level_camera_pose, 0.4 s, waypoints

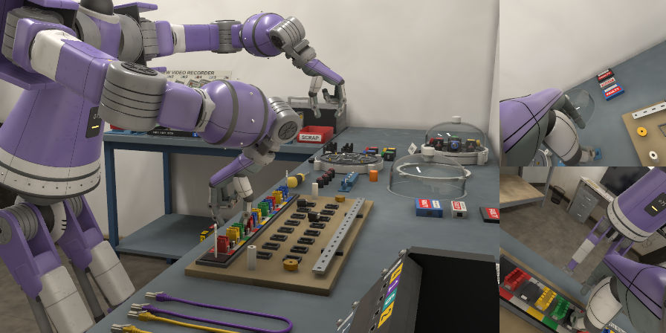R -36 337 1055, 7 100 -1, -94 7 33, 18, tips 16 24 123, 15 70 125, 7 44 74, -10 40 66. L 198 164 1409, 0 100 0, -100 0 8, 19, tips 15 -23 125, 15 -70 125, 6 -43 74, -10 -40 66. Base. Camera 384, 0 21 98, 100 0 0
R491584514507600499406507533018t500500500i500500500m500500500r500500500 L549541602500600500400500508019t500500500i500500500m500500500r500500500 B500500500

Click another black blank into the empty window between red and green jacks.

R491584514506600499406506533019t499499501r500500499 Lm500499499r500499499 B499500500
